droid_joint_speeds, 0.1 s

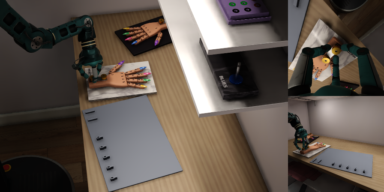R joints -37 20 61 -36 -99 -65, 416 177 68, -1 1 -100, -22 98 1, 33, tips 0 -25 153, 22 13 152, -21 12 152. Torso joints 828. Base. Camera 401 -1238 1389, 12 69 -72, 99 -16 0

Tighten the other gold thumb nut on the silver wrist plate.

[-0.02, -0.51, 0.80, -0.16, 1.03, -1.62, 0.77, 0.000, 0.000, 0.000, 0.000, 0.000, 0.000, 0.000, 0.000, 0.000, 0.000, 0.000, 0.000, 0.00]
